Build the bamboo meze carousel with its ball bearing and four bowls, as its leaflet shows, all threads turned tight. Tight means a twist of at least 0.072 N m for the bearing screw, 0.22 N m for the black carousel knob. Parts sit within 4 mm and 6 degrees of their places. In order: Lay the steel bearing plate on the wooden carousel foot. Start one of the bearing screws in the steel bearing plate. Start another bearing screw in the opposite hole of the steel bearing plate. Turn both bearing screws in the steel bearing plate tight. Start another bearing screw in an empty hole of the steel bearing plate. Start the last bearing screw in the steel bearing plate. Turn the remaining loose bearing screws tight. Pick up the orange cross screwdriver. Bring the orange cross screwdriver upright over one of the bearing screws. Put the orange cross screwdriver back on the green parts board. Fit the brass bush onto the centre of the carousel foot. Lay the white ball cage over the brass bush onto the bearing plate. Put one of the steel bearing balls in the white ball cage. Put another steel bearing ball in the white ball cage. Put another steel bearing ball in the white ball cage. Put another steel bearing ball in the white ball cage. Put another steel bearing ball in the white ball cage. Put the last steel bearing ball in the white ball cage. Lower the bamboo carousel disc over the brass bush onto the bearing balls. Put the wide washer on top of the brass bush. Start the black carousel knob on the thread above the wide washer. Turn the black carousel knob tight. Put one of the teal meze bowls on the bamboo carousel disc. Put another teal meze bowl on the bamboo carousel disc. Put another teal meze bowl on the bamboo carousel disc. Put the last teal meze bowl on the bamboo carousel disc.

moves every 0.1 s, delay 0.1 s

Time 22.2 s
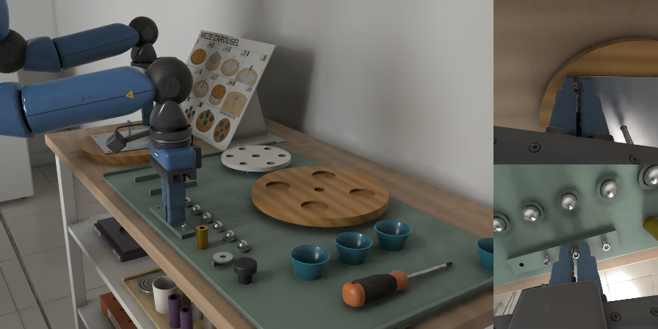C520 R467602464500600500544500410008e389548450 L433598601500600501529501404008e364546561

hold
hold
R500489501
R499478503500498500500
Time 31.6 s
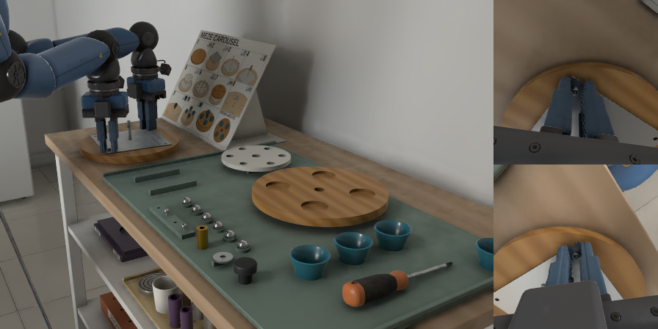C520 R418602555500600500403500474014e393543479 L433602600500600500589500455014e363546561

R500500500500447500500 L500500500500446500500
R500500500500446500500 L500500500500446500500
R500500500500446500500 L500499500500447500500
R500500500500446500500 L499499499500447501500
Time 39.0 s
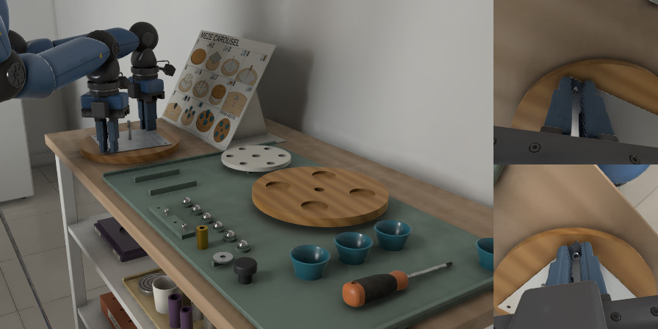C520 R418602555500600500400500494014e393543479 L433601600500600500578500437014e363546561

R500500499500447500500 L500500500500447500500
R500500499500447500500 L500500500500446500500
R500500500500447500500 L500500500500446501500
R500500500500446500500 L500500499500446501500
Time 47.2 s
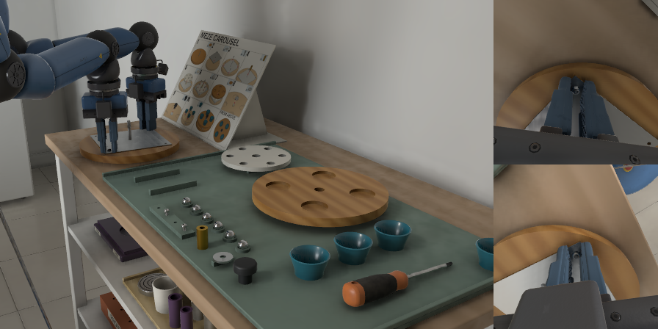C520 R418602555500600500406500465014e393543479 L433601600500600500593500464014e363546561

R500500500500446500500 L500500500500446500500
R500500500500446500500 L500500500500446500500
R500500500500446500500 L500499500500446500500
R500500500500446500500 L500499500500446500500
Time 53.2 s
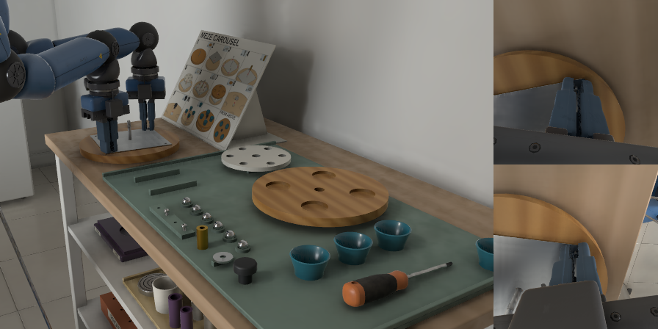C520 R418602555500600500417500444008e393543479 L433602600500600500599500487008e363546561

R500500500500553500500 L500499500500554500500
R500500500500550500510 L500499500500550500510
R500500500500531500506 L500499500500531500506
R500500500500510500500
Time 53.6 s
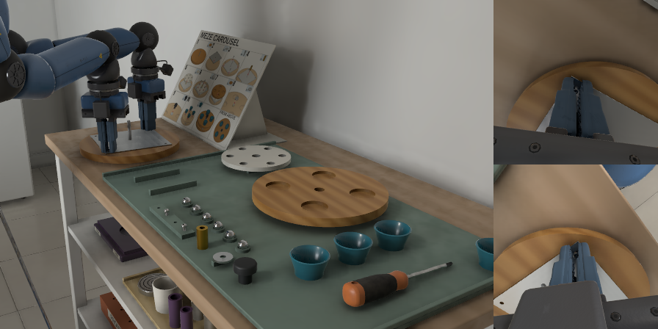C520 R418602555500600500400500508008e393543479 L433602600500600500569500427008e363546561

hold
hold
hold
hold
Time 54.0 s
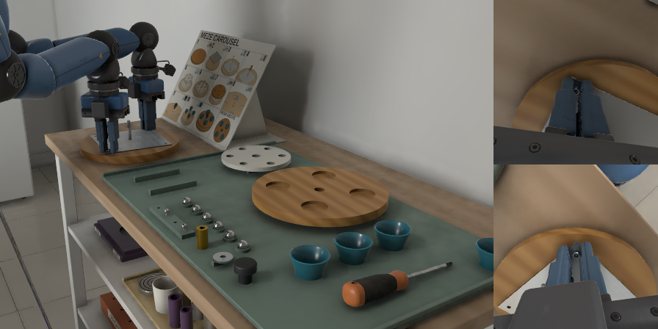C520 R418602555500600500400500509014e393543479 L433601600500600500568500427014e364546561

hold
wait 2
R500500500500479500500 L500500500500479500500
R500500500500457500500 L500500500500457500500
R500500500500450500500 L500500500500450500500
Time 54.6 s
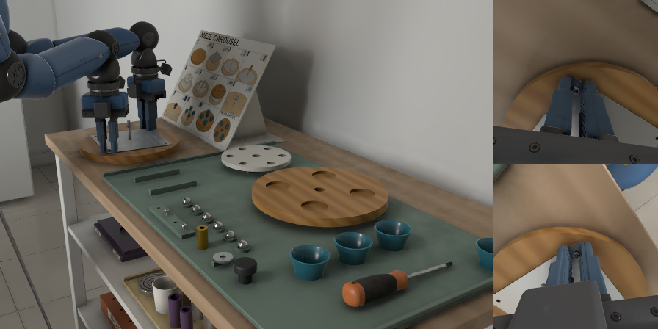C520 R418602555500600500403500477014e393543479 L433601600500600500588500453014e364546561

R500500500500449500500 L500500500500450500500
R500500500500449500500 L500500500500450500500
R500500500500450500500 L499500500500449500500
R500500500500450500500 L499499500500449500500
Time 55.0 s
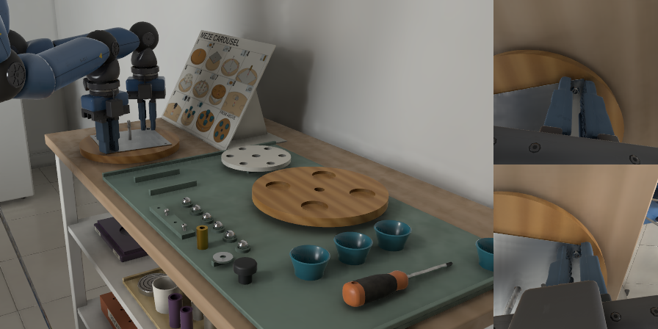C520 R418602555500600500447500415014e393543479 L433602600500600500596500529014e363546561

R500500500500450500500 L500499500500450500500
R500500500500449500500 L500500500500450500500
R500500500500449500500 L500500500500449500500
R500500500500450500500 L500500499500449500500
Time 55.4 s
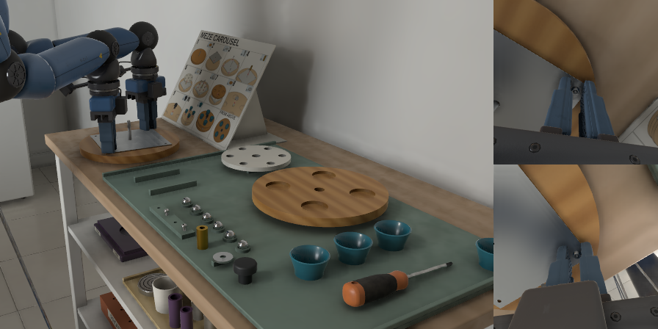C520 R418602555500600500523500403014e393543479 L433602600500600500547500588014e363546561

R500500500500450500500 L500500499500450500500
R500500499500449500500 L500499500500450500500
R500500500500450500500 L500499500500450500500
R500500500500450500500 L500500500500449500500
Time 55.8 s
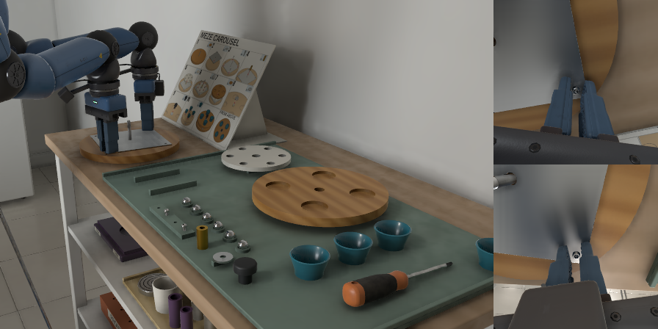C520 R418602555500600500585500447014e393543479 L433601600500600500472500596014e363546561

R500500500500453500500 L500500500500453500500
R500500500500471500500 L500500500500471500500
R500500500500490500500
hold
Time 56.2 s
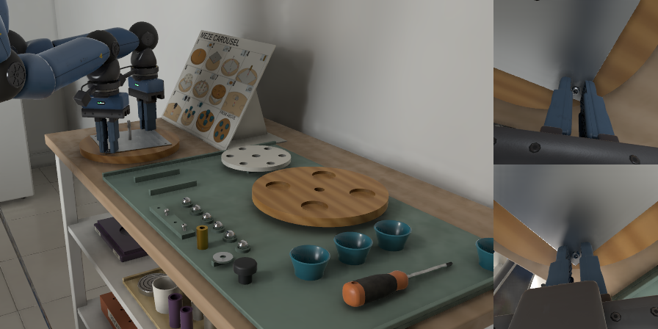C520 R418602555500600500599500490014e393543479 L433602600500600500432500574014e363546561

R500500500500500500486 L500500500500500500486
hold
hold
hold
hold
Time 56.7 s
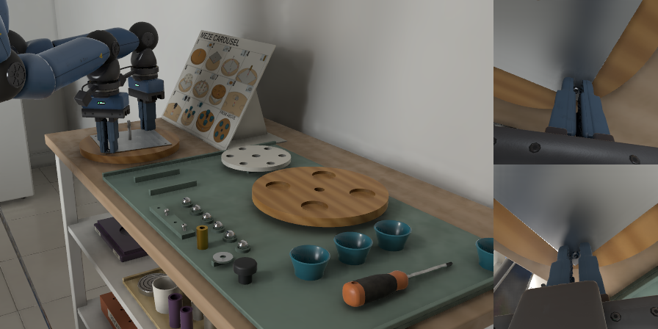C520 R418602555500600500599500490008e393543479 L433602600500600500432500574008e363546561

hold
R500500500500504500500 L500499500500504500500
R500500500500522500500 L500499500500522500500
R500500500500541500500 L500499500500541500500
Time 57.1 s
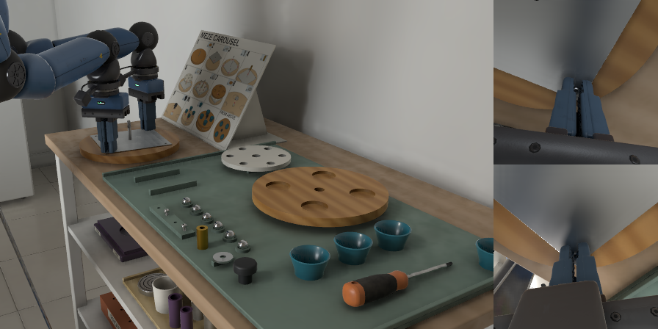C520 R418602555500600500598500482008e393543479 L433602600500600500438500579008e363546561

R500500500500549500500 L500499500500549500500
R500500500500550500500 L500499500500550500500
R500500500500550500500 L500499500500550500500
R500500500500551500500 L500499500500550500500
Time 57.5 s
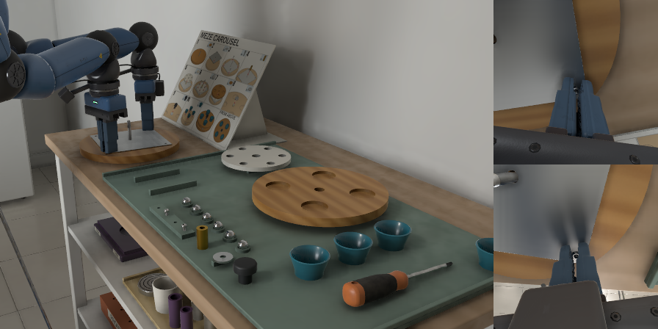C520 R418602555500600500561500420008e393543479 L433602600500600500508500600008e363546561

R500500500500551500500 L500499500500551500500
R500500500500550500500 L500499500500551500500
R500500500500550500500 L500499500500550500500
R500500500500551500500 L500499500500550500500
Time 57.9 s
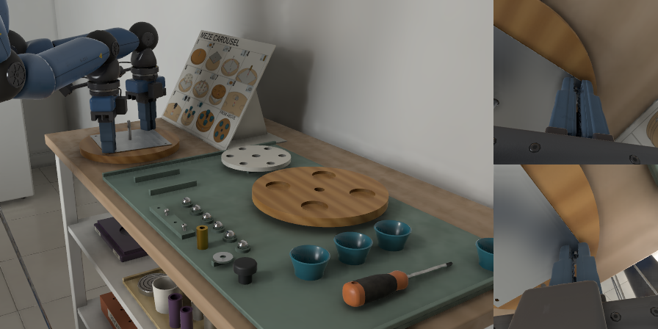C520 R418602555500600500487500401008e393543479 L433602600500600500576500565008e363546561

R500500500500551500500 L500499500500551500500
R500500500500550500500 L500499500500551500500
R500500500500550500500 L500499500500550500500
R500500500500551500500 L500499500500551500500
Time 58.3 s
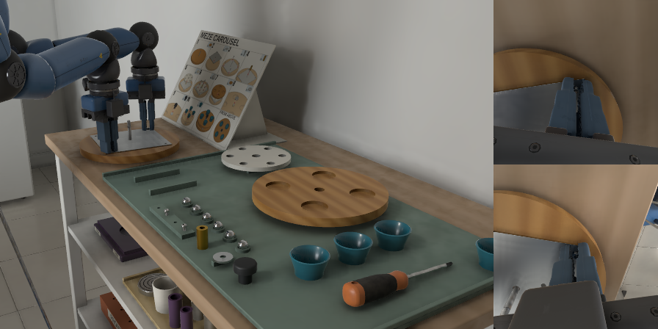C520 R418602554500600500421500439008e393543479 L433602600500600500600500493008e364546561

R500500500500551500500 L500499500500551500500
R500500500500547499510 L500499500500547500510
R500500500500529499505 L500499499500529500505
R500500500500510500500 L499500499500510500500
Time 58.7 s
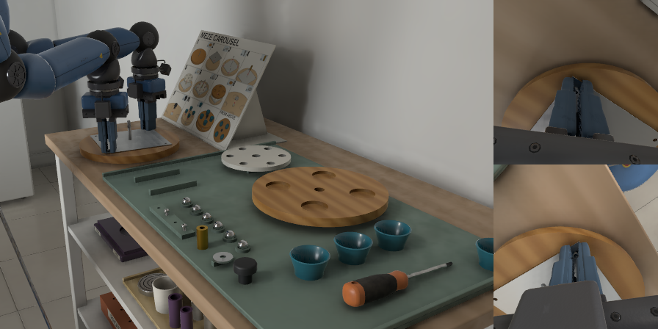C520 R418602555500600500400500505008e393543479 L433601600500600500571500429008e364546561

hold
L500500500
R500500500
hold
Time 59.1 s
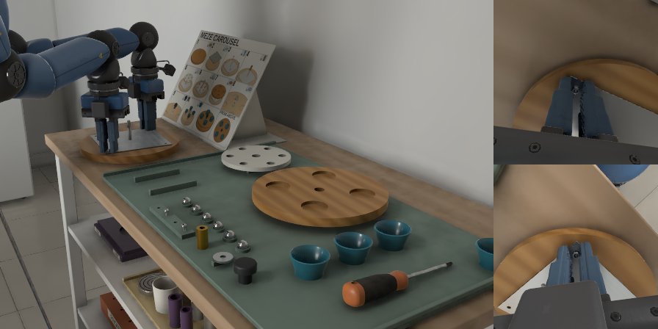C520 R418602555500600500400500509013e393543479 L433601600500600500568500427013e364546561

hold
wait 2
R500488499
R502478496500498500500 L500498500
R510480482500492500500 L500488499
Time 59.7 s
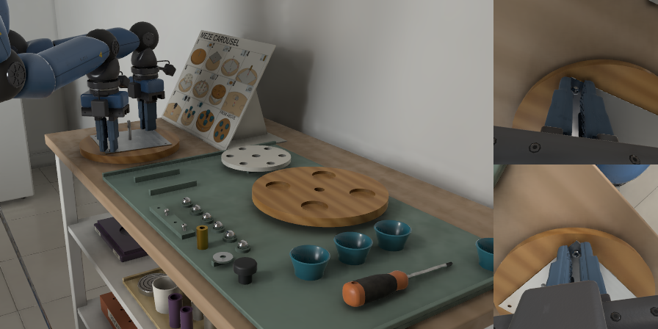C520 R418598554500600500400500509013e393543478 L433601600500600500568500427013e364546561

R519486465500485500504 L501479495500498500500
R525491454500480500500 L504480479500491500500
R528496449500478500507 L508486460500483500504
R529499448500479500500 L511493449500479500500
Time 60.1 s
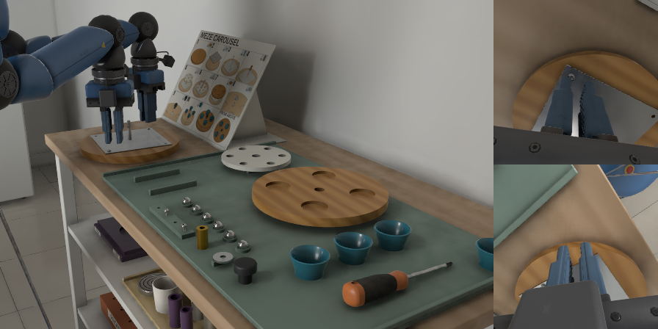C520 R427592539500600500401500484013e392546465 L434594594500600500575500434013e363546558

R529499448499480500500 L513498445500477500507
R529499449499481499500 L512501444500476500500
R529499449500482499500 L512501444499475500500
R528499449499482500500 L513500443499475500500
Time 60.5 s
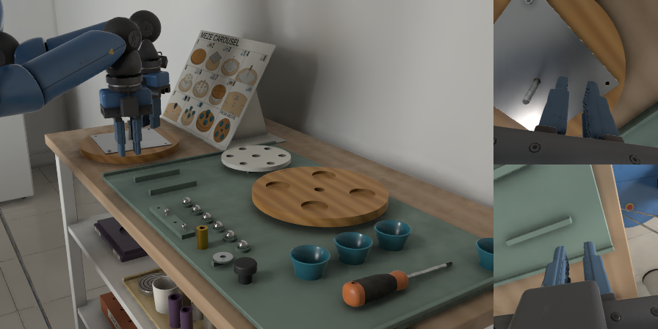C520 R440592516500600501410500456020e388548455 L440593569500600501593500464020e362547553

R529499448499483500500 L513500443499476500500
R529499448499484499500 L513501443499476500500
R529499448499485499500 L513500443499475500500
R529499448499485500500 L513500443500474500500
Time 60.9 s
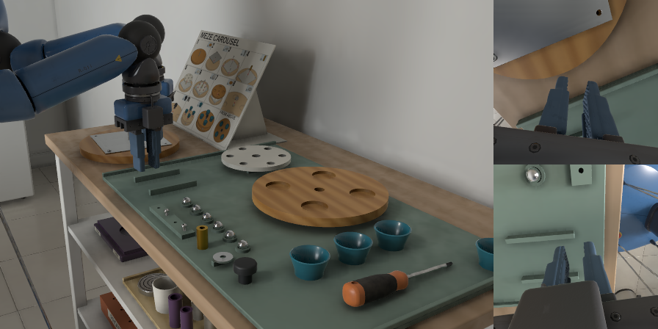C520 R453591493500600501425500434020e386548451 L446593544500600500600500502020e368545548

R529498448499484500500 L514500443500473500500
R529498449499483499500 L514500443499472499500
R530499448499483499500 L513500443499472499500
R530499448499483499500 L513500443499471500500
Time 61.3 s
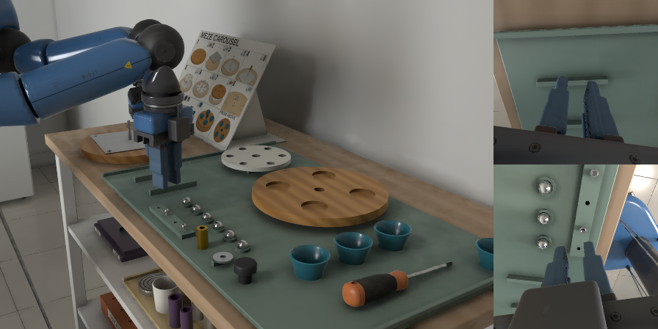C520 R466591470500600501443501418020e391548451 L451593519500600501591500542020e377542540

R529499448499482500500 L514500442499470500500
R529499448499481500500 L514500442499470500500
R530498448499480499500 L513500443499469500500
R529498448499478499500 L513500444500469499500
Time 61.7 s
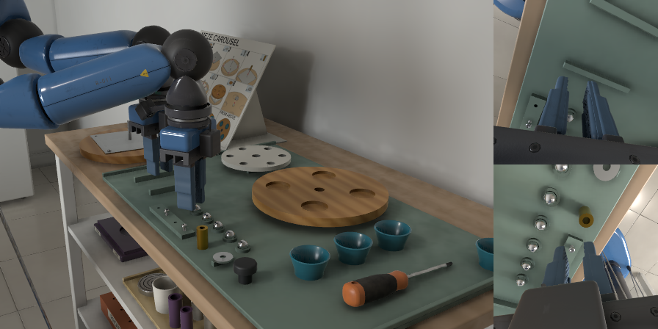C520 R479590447500600501468501405020e402546448 L458594493500600500562500578020e388534528

R527499451499479500500 L512501447500470499500
R521503463499484500500 L509506462499478500500
R513507477499489499500 L505510479499488500500
R506505490 L502507492499495500500
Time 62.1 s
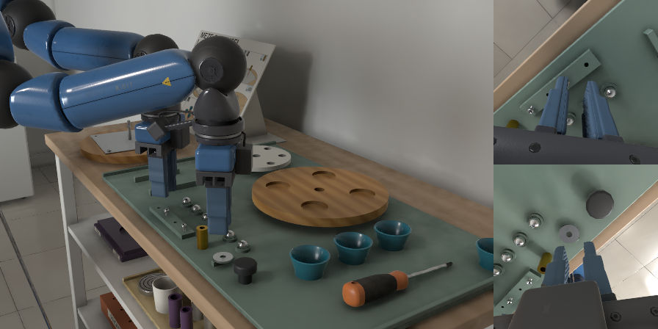C520 R490592428500600501497501400020e412543444 L462597472500600501527499596020e397524516

L500502499499498499500
hold
R500499500500500500500 L500499501
R500500499
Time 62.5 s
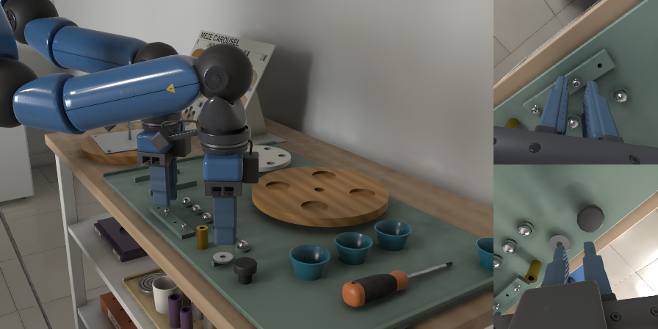C520 R490592428500600500498500400020e412543443 L462597472500600500525500597020e397524516

hold
hold
L501501500
hold
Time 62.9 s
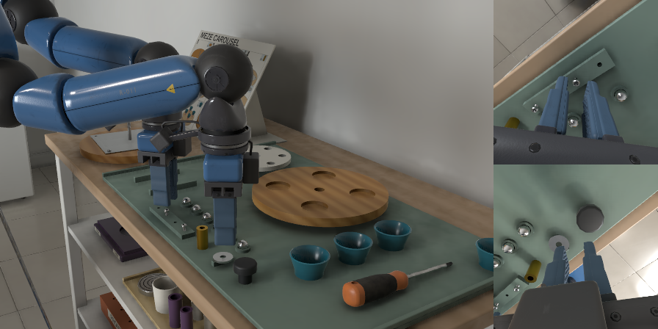C520 R490592427500600500498500400020e412543443 L462597472500600500525500597020e397524516

hold
R500500500
hold
hold
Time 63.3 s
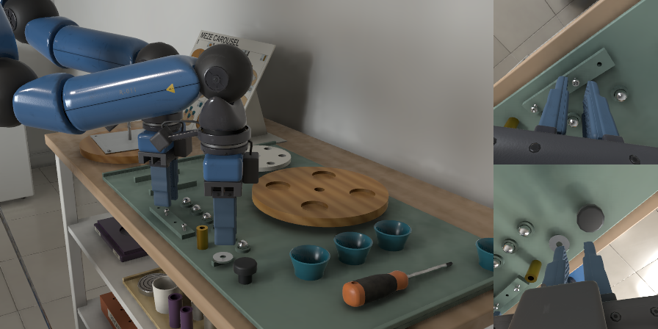C520 R490592427500600500498500400020e412543443 L463597472500600500525500597020e397524516

L500504500
L500509500
L500511500
L500509500
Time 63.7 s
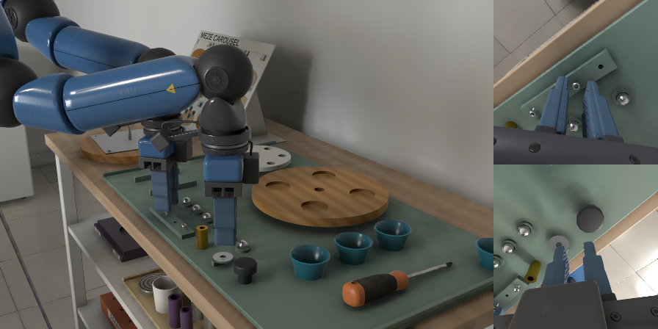C520 R490592427500600500498500400020e412543443 L463601472500600500525500597020e398523515

L500505500
hold
hold
L499500501500500500480
hold
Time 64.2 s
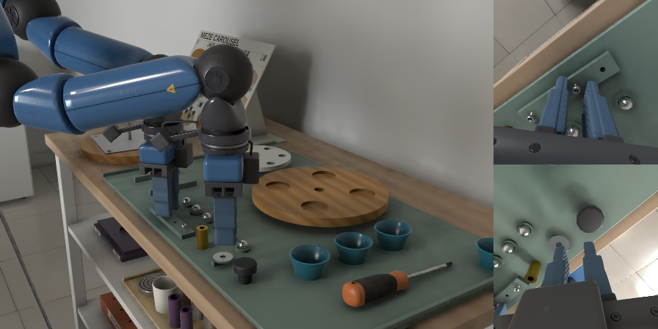C520 R490592427500600500498500400020e412543443 L463602472500600500525500597020e398523515

L500500500
hold
hold
hold
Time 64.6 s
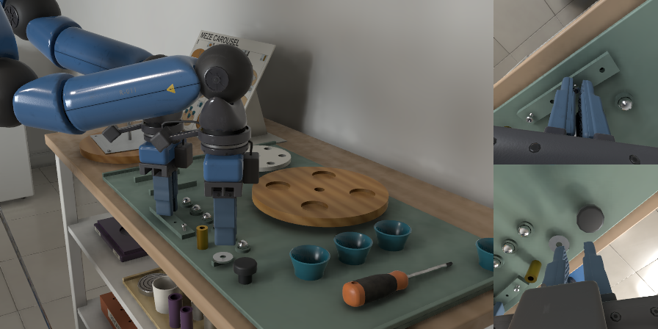C520 R490592427500600500498500400020e412543443 L463602472500600500525500597008e398522515

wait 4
L499499500
hold
hold
hold
R493500512500497500500 L500488501
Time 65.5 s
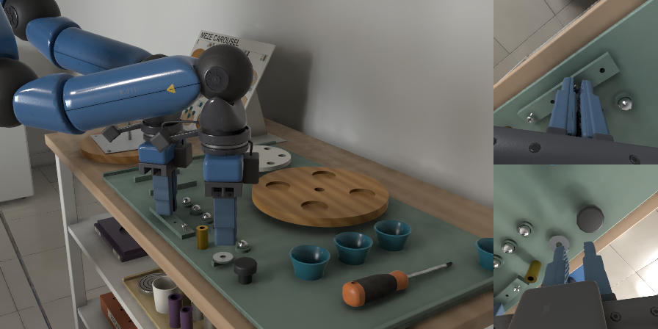C520 R490592427500600500498500400020e412543443 L462602472500600500525500597008e398523515

R485501525500494500500 L499477503500498500500
R477502537500491500500 L491476517500487500500
R472502544500488500500 L482480533500475500500
R471502547500487500500 L475489546500466501500
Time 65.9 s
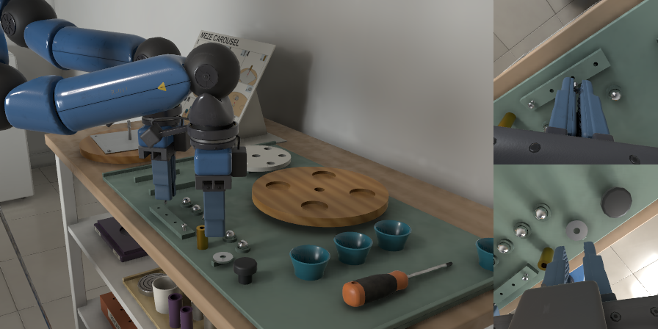C520 R483593440500600500509500400020e402546448 L460593477501600500511500599008e391531522

R473503545500487500500 L472496553500460501500
R481508532500490500500 L471500555500456501500
R489513517501494500500 L471500555501455501500
R496510507 L471500554501454501500
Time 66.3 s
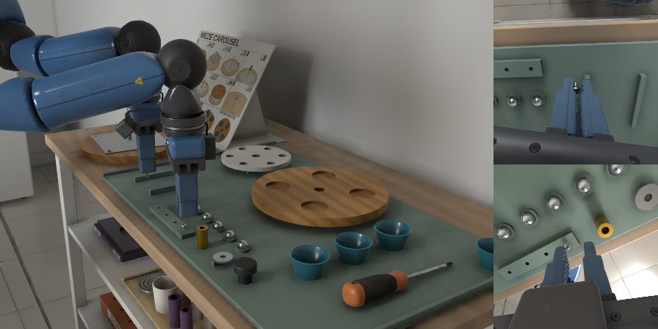C520 R472595456501600499526499403020e393548450 L448591500500600499451501587008e374543537

R499503501 L471500554501453500500
L471500555501452500500
L471500555500451501500
L471500554500450501500
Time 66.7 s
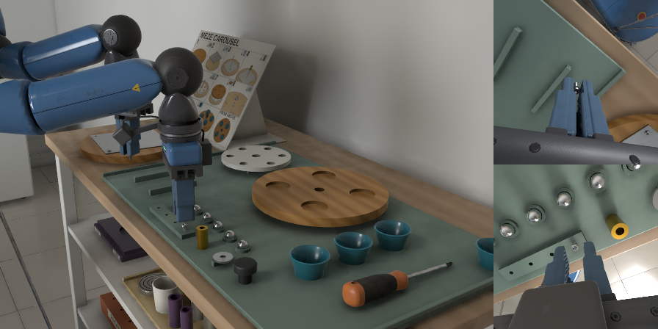C520 R472597457500600500527500404020e392548450 L435591524501600500406501533008e357547548

L472500553501450500500
L474499551501450500500
L474499549501450501500
L475500548501450501500
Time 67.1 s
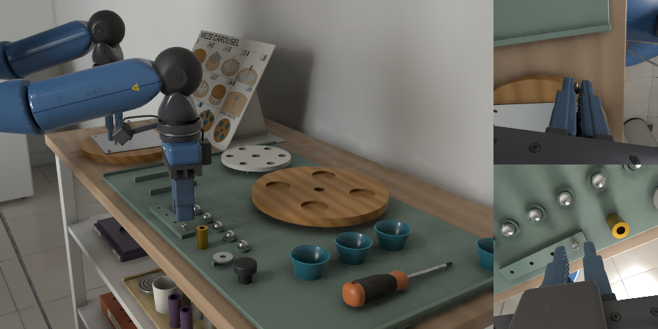C520 R472597457500600500527500404020e392548450 L423590547500600499409500458008e343548551

R500500500 L475500547501450500500
L476500546501450500500
L476500546501450501500
L477500545501450501500
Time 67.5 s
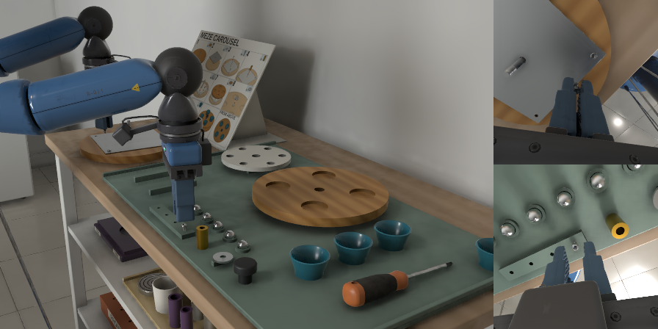C520 R472597457500600500527500404020e392548450 L410590570500600499473499404008e336547547

L478501542501452500500
L483506532501463500500
L489511520501476501500
L495509510501488501500
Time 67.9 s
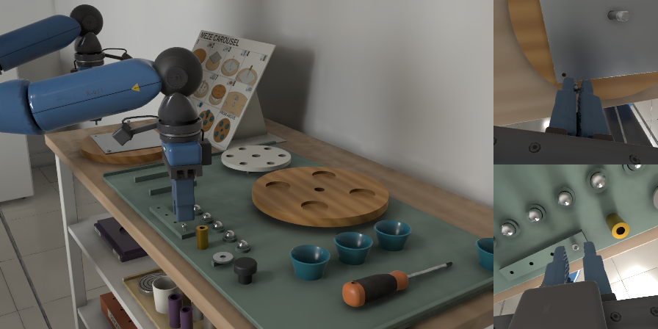C520 R472597457500600500527500404020e392548450 L403592583500600500525499403008e335547544

hold
hold
hold
R500505500 L500506501
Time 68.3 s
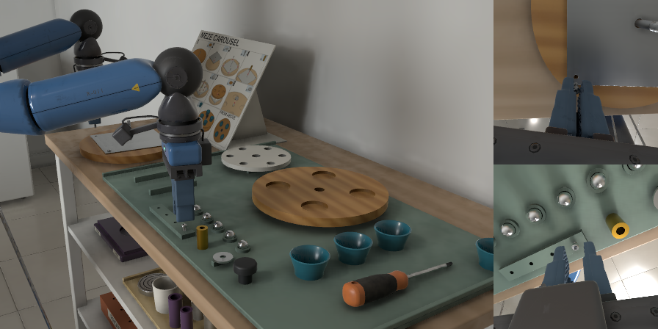C520 R472597457500600500527500404020e392548450 L403593585500600500531500405008e335547544

R500510501 L500513501
R500511501 L500512500
R500509500500500500480 L500509500
R500505500 L499507500
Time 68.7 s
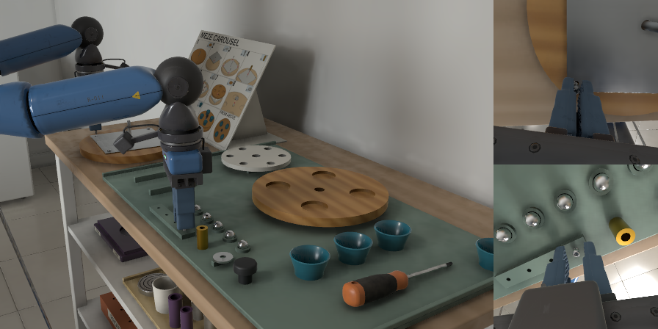C520 R472602457500600500527500404020e392548450 L403598585500600500531500405008e335547544

L499505500
L499505500
R500500500
hold
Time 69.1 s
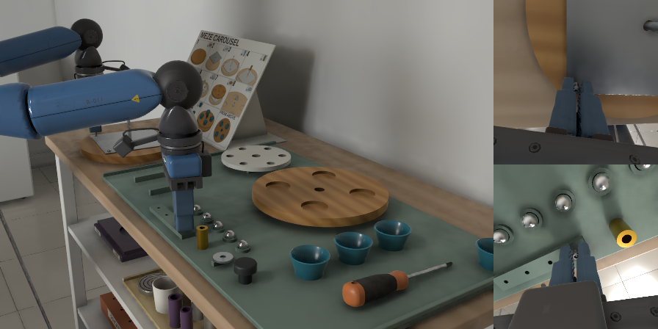C520 R472602457501600501527500404008e392548450 L403598585500600501531501405008e335547544

hold
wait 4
R501500502
hold
hold
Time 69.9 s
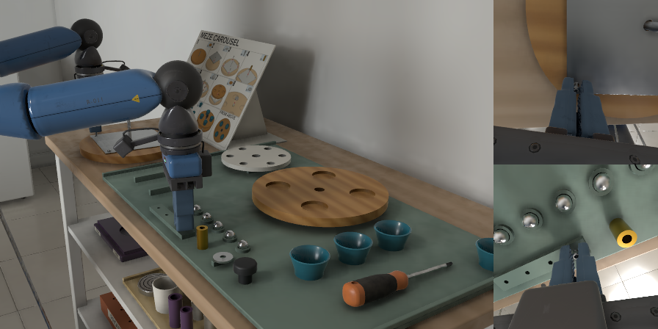C520 R472602457500600500527500404008e392548450 L403598585500600501531500405008e335547544

hold
R500489501
R500478504500497500500
R498476516499485501500
R495480530499471501500
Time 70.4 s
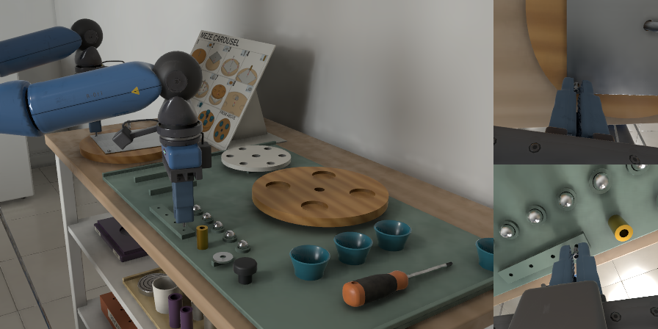C520 R471595460500600500537500407008e393548451 L403598585500600501531501405008e335547544

R493488540500460500500
R492496545500455500500
R491499547500453500500
R491499548501452501500
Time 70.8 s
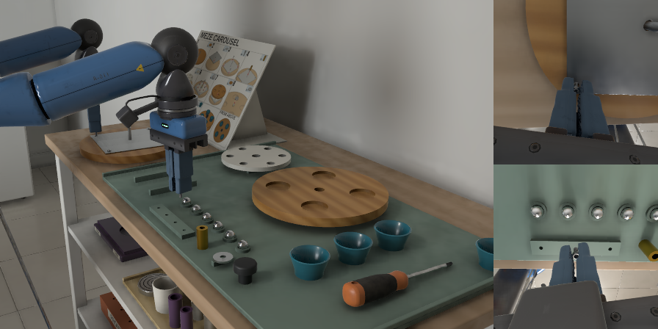C520 R468592477501600499582499442008e393547453 L403598585500600501531500405008e335547544

R492499548501452501500
R491500548500453500500
R491499549500453500500
R491499550501452501500
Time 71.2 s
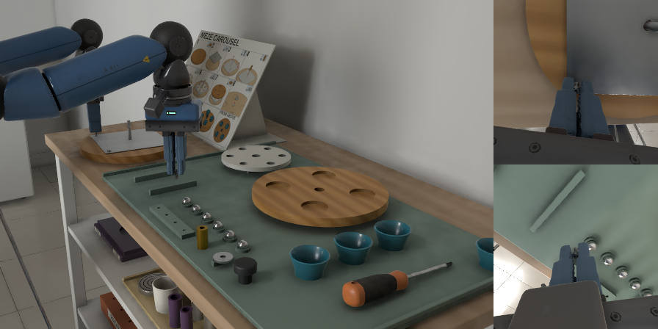C520 R463591498501600499599500513008e397547458 L403598585500600501531501405008e335547544

R491499550501452501500
R491499550501453500500
R491499552501453500500
R490499552500453500500
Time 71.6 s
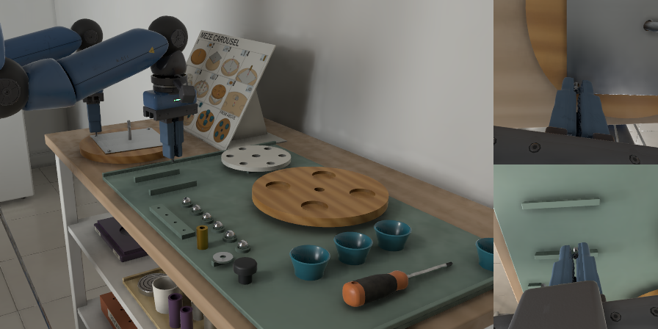C520 R459591520500600500564500577008e402544468 L403598585500600501531501405008e335547544

R490499553500452500500
R490499554501452500500
R490499555501453500500
R490499555501453500500
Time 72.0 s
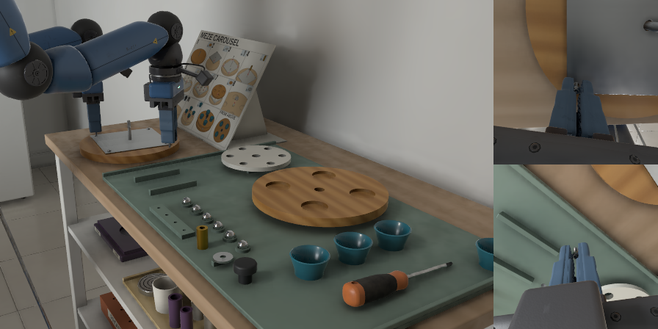C520 R453590547500600500486500599008e407538483 L403598585500600501531501405008e335547544

R490499555500453500500
R491500553500456500500
R493505539501468500500
R496511522501481500500
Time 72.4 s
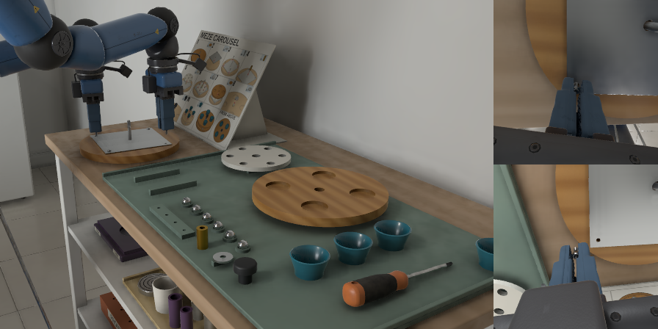C520 R449590567500600499433501574008e410528499 L403599585500600500531500405008e335547544

R499509509501491500500
hold
hold
hold
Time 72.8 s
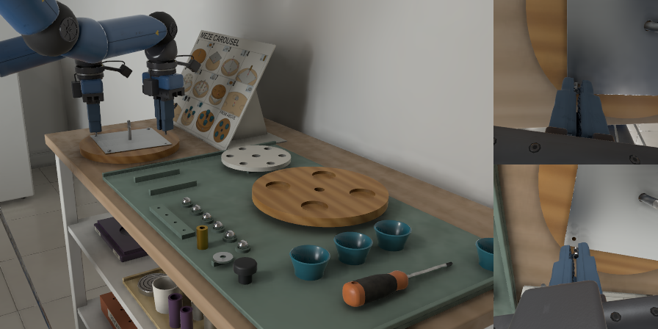C520 R448593571500600500425500566008e411527501 L403599585500600501531501405008e335547544

R501500501
R501504500
R501510499
R500513498
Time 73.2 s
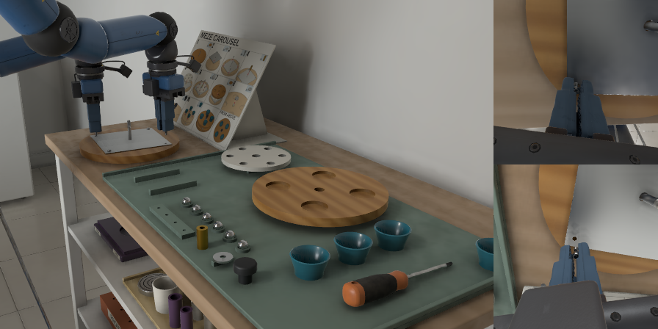C520 R449595571500600500425500566008e411527501 L403599585500600501531500405008e335547544

R500510499
R500508500
R501506501
R501505501
